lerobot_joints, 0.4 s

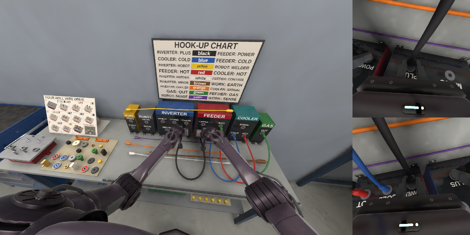R joints 51 -4 -49 35 -20 -34 57, 720 36 949, 59 24 -77, -21 97 14, 23. L joints 25 5 -18 68 2 -53 32, 691 169 949, 63 3 -77, -21 97 -13, 23. Torso joints 890. Base. Camera 124 25 1610, 72 24 -65, 32 -95 0
{"right_j1.pos": 50.6, "right_j2.pos": -3.8, "right_j3.pos": -48.8, "right_j4.pos": 35.0, "right_j5.pos": -19.8, "right_j6.pos": -34.3, "right_j7.pos": 57.4, "right_grip.pos": 21, "left_j1.pos": 24.7, "left_j2.pos": 5.4, "left_j3.pos": -18.1, "left_j4.pos": 67.8, "left_j5.pos": 1.9, "left_j6.pos": -53.0, "left_j7.pos": 31.6, "left_grip.pos": 21, "t1.pos": 889.6, "forward.pos": 0.0, "left.pos": 0.0, "turn_left.pos": 0.0}

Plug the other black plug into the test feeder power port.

{"right_j1.pos": 50.0, "right_j2.pos": -3.2, "right_j3.pos": -48.9, "right_j4.pos": 36.4, "right_j5.pos": -19.0, "right_j6.pos": -34.3, "right_j7.pos": 57.5, "right_grip.pos": 0, "left_j1.pos": 24.4, "left_j2.pos": 5.6, "left_j3.pos": -18.3, "left_j4.pos": 68.4, "left_j5.pos": 2.4, "left_j6.pos": -52.2, "left_j7.pos": 31.6, "left_grip.pos": 0, "t1.pos": 889.6, "forward.pos": 0.8, "left.pos": 0.1, "turn_left.pos": 0.0}
